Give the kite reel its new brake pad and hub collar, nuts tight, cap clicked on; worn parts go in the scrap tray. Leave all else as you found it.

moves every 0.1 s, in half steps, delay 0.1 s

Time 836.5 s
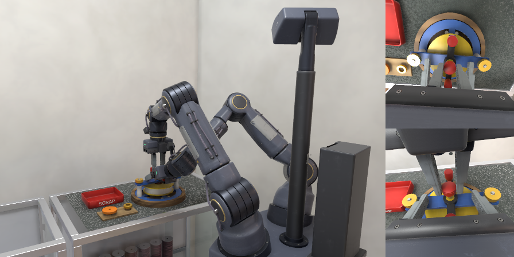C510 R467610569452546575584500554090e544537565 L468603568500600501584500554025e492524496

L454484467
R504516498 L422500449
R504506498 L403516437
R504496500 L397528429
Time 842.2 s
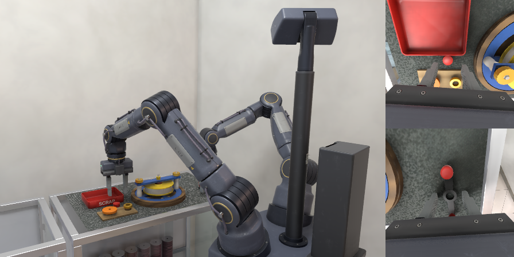C510 R519627580500600500585500553050e587538604 L432618543500600500591500543048e479531487

R466412496502552500500e490474473 L534464522500576500500
R448422498500580500500e470484474 L534468522500580498500
R436440498500596500500e452490473 L534472524500584500500
R436462498500598500500e446494476 L534476522500582500500
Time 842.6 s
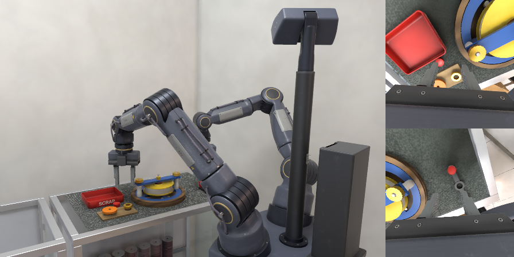C510 R511610580501600500599499512047e585533598 L439611548500600500599500488048e480529485

R434474497500600500500e440500476 L536476522500584500500
R434482497500600502500e440504474 L536478522500582500500
R436486496502598502500e442508474 L534480522500578500500
R438486498500596502500 L534480522500576500500
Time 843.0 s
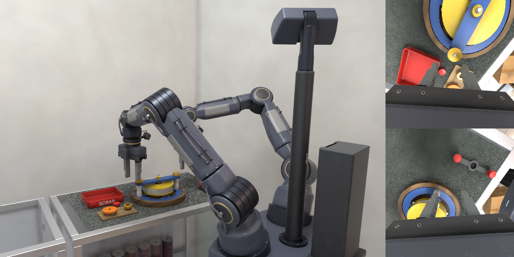C510 R496605579501600500582499443047e573532593 L445606553500600500575500434048e480529485

R450490499500580500500 L527484516500562500500
R464492499500558500500 L519488511500544500500
R482494497502532502500 L512492505500524500500
R496496498502512502500 L506496502
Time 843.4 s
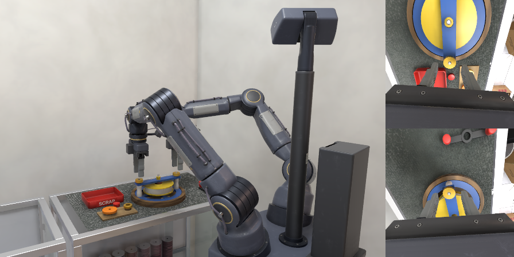C510 R486603579501600500542499409047e564534588 L450603556500600500542500409048e480529485

hold
hold
R502522500 L500520500
R502540500 L500540500
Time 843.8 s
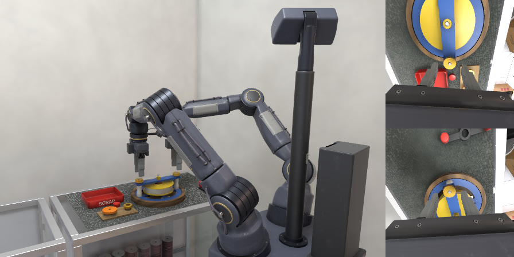C510 R486603579500600500540500409047e563534587 L450603557500600500541500409048e480529485

R502540500 L500540500
R502524500500500500460 L502524498502500500460
R504512500500500500460 L504510498502500500460
R502502500500500500460 L504502498500500500460
